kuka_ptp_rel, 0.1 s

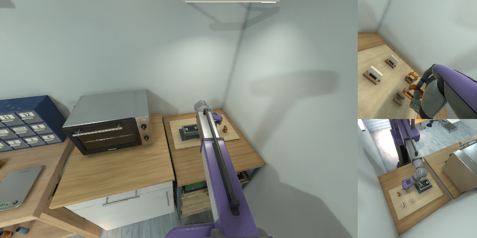R joints 3 89 185 -44 -87 81, 729 -166 105, -7 -13 -99, 11 -99 12, 0, tips 18 36 104, 19 58 104, 7 32 78, -8 29 71, -16 30 61. Torso joints 649. Base. Camera 40 164 787, 75 -6 -66, -8 -100 0

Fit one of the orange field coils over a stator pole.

PTP_REL {A1 -1.57, A2 0.68, A3 2.6, A4 0.52, A5 -1.98, A6 0.61}
SET_index({index_x 0.1, index_y -1.0, index_z -0.1})
SET_middle({middle_x 0.0, middle_y -0.2, middle_z -1.2})
SET_ring({ring_x 0.0, ring_y -0.3, ring_z -1.0})
SET_little({little_x 0.1, little_y 0.0, little_z -1.4})
